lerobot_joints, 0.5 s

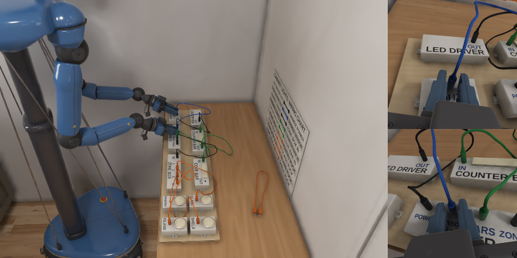R joints -16 -20 106 -32 -31 37, 485 -163 63, 86 -4 -51, -4 -100 0, 20. L joints -20 -4 89 30 -23 -33, 553 -3 66, 77 -49 -42, -54 -84 -1, 19. Torso joints 788. Base. Camera 3 -1397 1059, 34 72 -60, 90 -43 1
{"right_j1.pos": -16.0, "right_j2.pos": -20.5, "right_j3.pos": 105.9, "right_j4.pos": -31.7, "right_j5.pos": -31.2, "right_j6.pos": 37.3, "right_grip.pos": 21, "left_j1.pos": -20.1, "left_j2.pos": -4.4, "left_j3.pos": 88.9, "left_j4.pos": 29.8, "left_j5.pos": -22.8, "left_j6.pos": -33.4, "left_grip.pos": 21, "t1.pos": 787.7, "forward.pos": 0.0, "left.pos": 0.0, "turn_left.pos": 0.0}

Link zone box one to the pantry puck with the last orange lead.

{"right_j1.pos": -18.7, "right_j2.pos": -24.0, "right_j3.pos": 110.8, "right_j4.pos": -34.3, "right_j5.pos": -34.5, "right_j6.pos": 40.4, "right_grip.pos": 20, "left_j1.pos": -18.0, "left_j2.pos": -9.8, "left_j3.pos": 97.9, "left_j4.pos": 30.1, "left_j5.pos": -28.8, "left_j6.pos": -31.1, "left_grip.pos": 21, "t1.pos": 787.6, "forward.pos": -0.2, "left.pos": 0.1, "turn_left.pos": 0.0}
